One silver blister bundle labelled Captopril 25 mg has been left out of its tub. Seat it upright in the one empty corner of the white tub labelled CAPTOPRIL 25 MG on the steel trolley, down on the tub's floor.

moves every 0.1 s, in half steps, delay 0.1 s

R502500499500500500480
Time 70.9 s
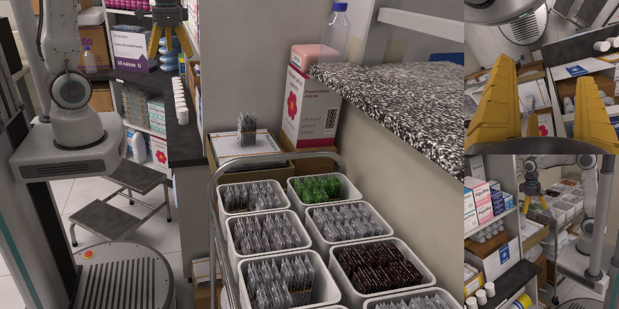C531 R452566512500600500480500598101e399492475

R509504484500496500500
R518508459500490500500
R534516439500482500500
R552522427500474500500
R569528432500470500500
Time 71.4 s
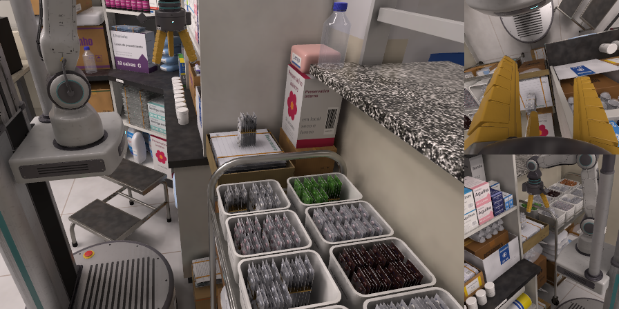C531 R459569501500600500467500595088e401492473

R583530442500466500500
R590532459500464500500
R598532477500464500500
R602532493501464498500
R603532504501464498500
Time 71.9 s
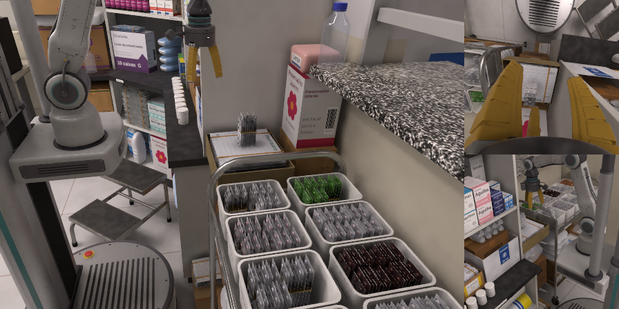C531 R481576491499600500441500581082e417496475

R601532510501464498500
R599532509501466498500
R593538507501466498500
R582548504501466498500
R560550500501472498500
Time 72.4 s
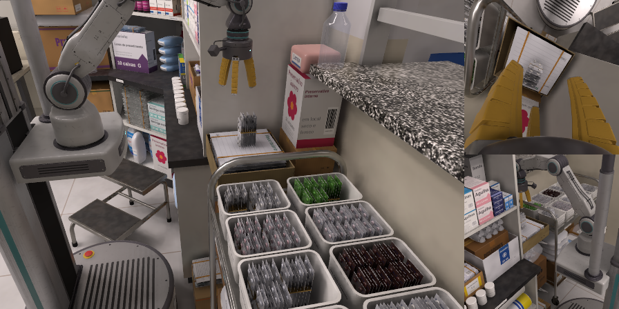C531 R509587493499600500416500554082e446514479

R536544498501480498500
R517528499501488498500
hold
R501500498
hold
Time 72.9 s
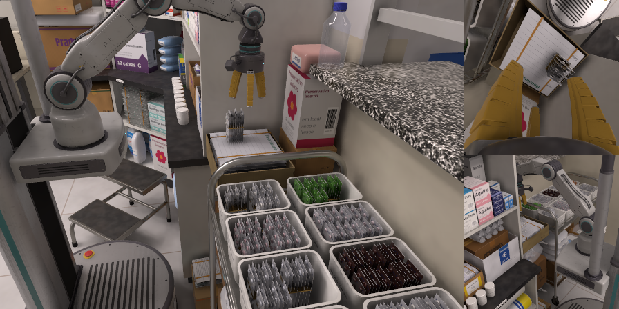C531 R514594493500600500411500546082e450519480

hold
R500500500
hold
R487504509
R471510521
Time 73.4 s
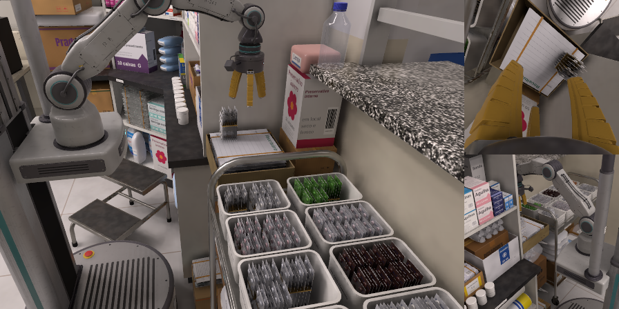C531 R513594494500600500411500546082e450519480

R456512531500498500500
R448516537500496500500
R450520536
R458524530500498500500
R476528518
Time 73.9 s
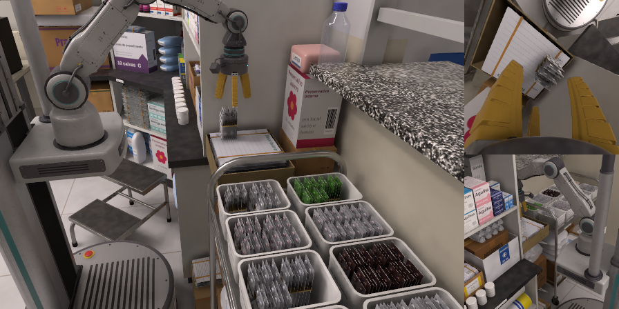C531 R501600503500600500410500544082e442513484

R492530506
R501530498
R501526496
R499516498
hold
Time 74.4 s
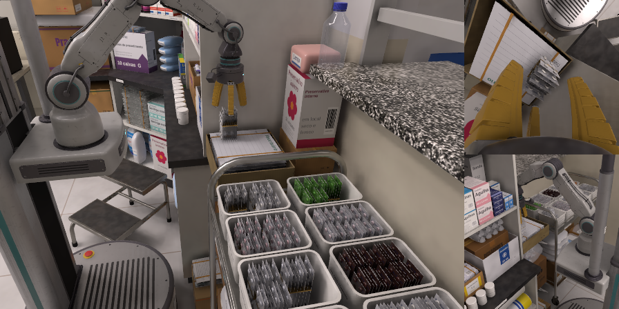C531 R500607504500600500410500544082e444514485

hold
R501500498500500500473
R501500498
hold
hold
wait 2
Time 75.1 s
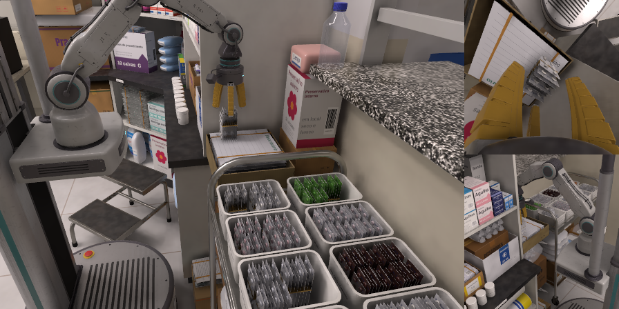C531 R500607504500600500410500544070e444514486

hold
hold
hold
hold
R501478496
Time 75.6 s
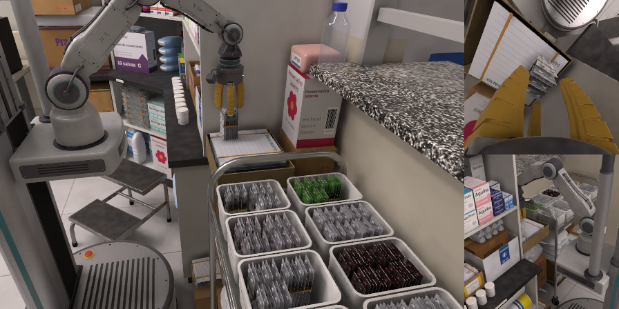C531 R500607504500600500410500544060e444514486

R500452492
R501430475
R502420455
R504424433
R507438415
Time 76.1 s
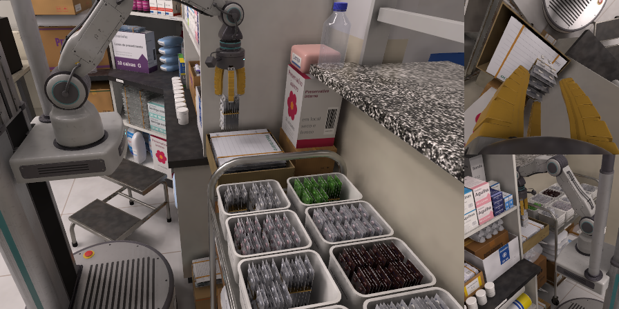C531 R500589495501600500410501544059e438508480

R507460402
R506478396
R507492392
R507498392
R507500392
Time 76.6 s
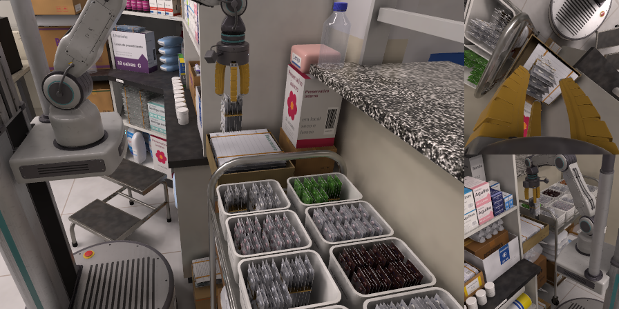C531 R502583467500600500410500544059e437507467

R507500392
R508500390
R507500392
R507500392
R509502393
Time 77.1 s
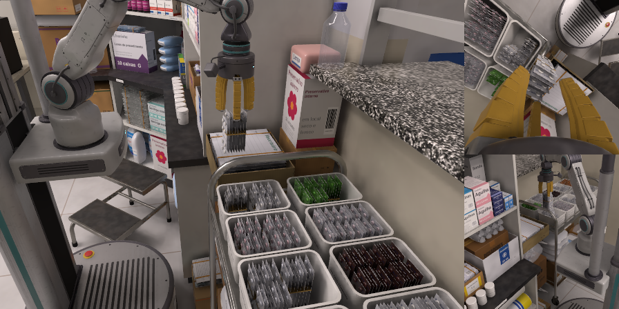C531 R504583437500600500410500544059e441511453

R508512396
R506528406
R505550429
R505566452
R503562474
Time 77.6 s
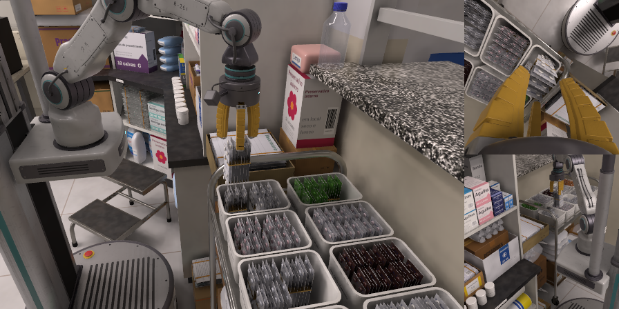C531 R506593414500600500410500544059e446520441

R499546489
R499524498
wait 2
R499500502
hold
R502502501
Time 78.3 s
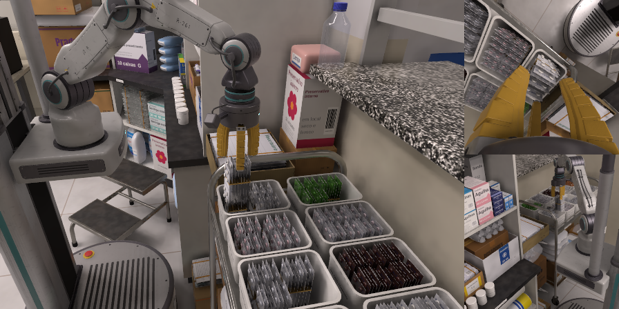C531 R506600413500600500410500544059e447521440

R508518502
R512538503
R508552502
R502558501
R498556499
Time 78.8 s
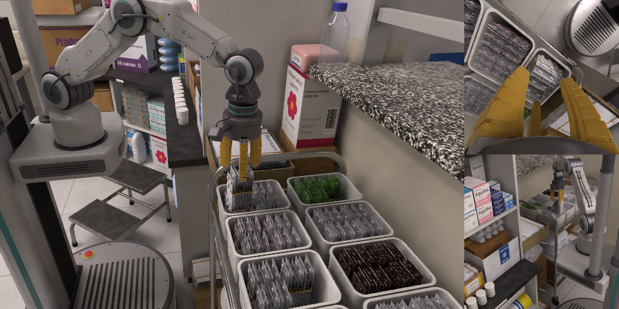C531 R507610413500600500410500544059e451526439

R496548499
R496542499
R496540499
R495538496
R495536496
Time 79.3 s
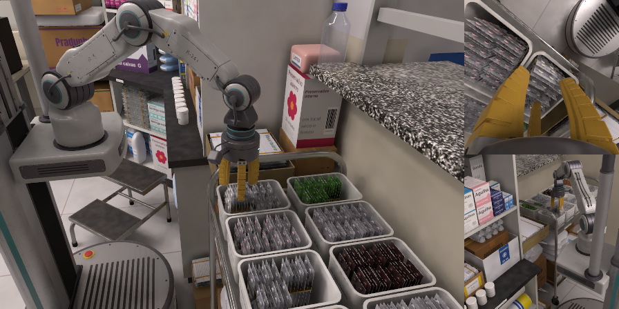C531 R506623413500600500410500544059e453530437

R496534499
R498528499
R498514499
R498504499
hold
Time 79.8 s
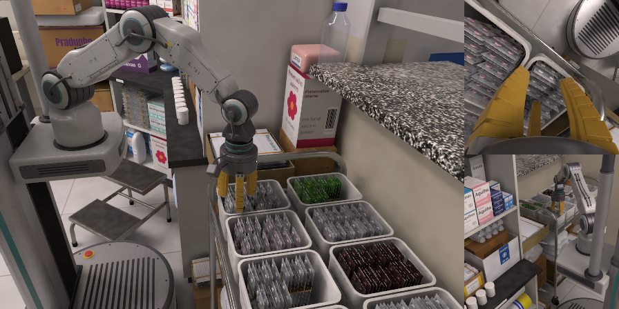C531 R506629412500600500410500544059e455533436

hold
R499502502
R499506502
R500510500
R500508500
R500504500
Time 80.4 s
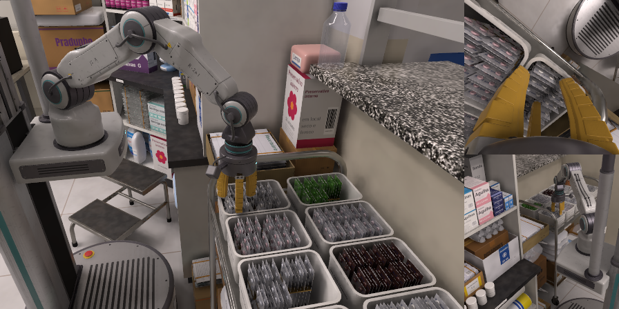C531 R506631412500600500410500544059e455533436

hold
hold
R500500500500500500510
R500500500500500500506
hold
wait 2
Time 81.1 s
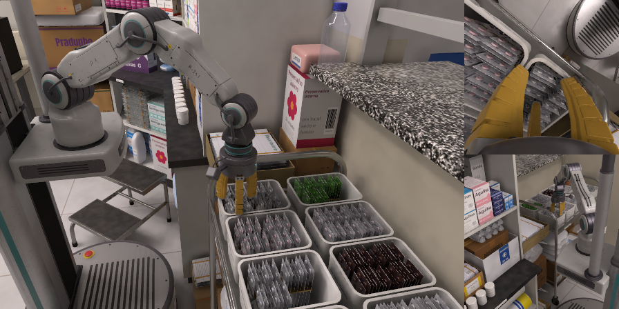C531 R506631412500600500410500544069e455533436

hold
hold
hold
R500494500
R500484500
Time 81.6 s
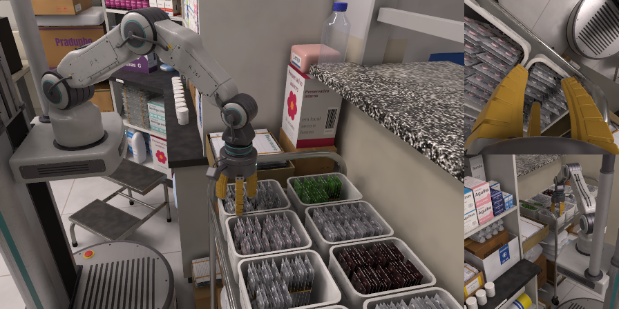C531 R506630412500600500410500544066e455533436

R500472500500500500535
R499462502
R498452501499500496500
R495438503495500488500
R491438504491500479500
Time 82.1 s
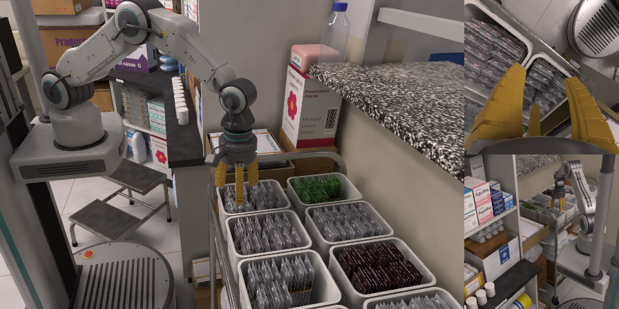C531 R505619412505600498410505544081e450525438

R488446505487500471500
R488456507486500469500
R488458507486500469500
R488458507486500469500
R488458505486500469500
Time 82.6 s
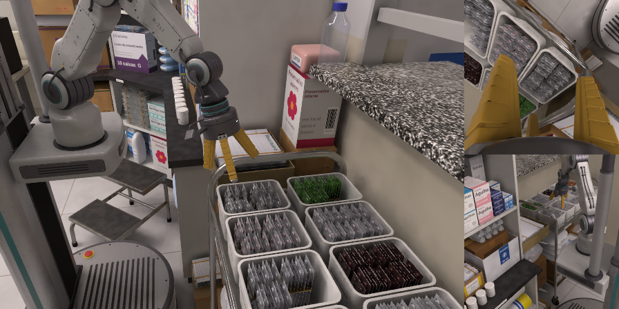C531 R502606414533593485416536541101e435508446

R488458505486500469500
R488460505486500469500
R491466504489500474500
R495476503492500483500
R498486501496500491500
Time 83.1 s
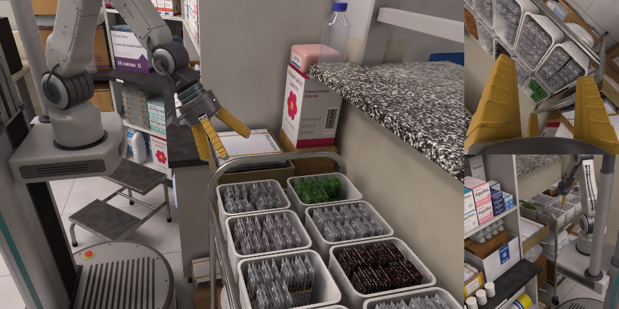C531 R499596415553581475428559536101e425501450

hold
hold
R502502501500500500500
hold
R500500500
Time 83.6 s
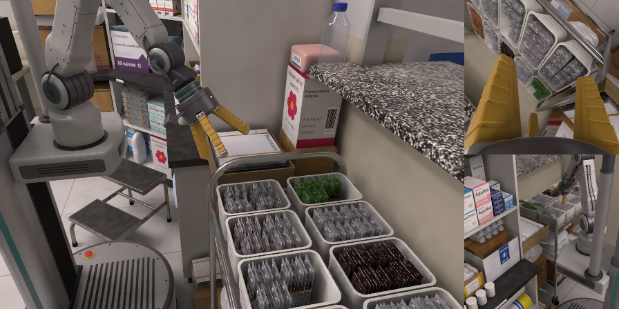C531 R499595416556579474429562535101e423500451

hold
hold
hold
hold
hold
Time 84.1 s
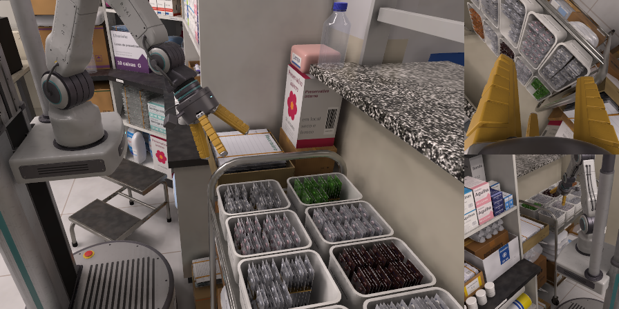C531 R499595416556579474429562535101e423500451

done
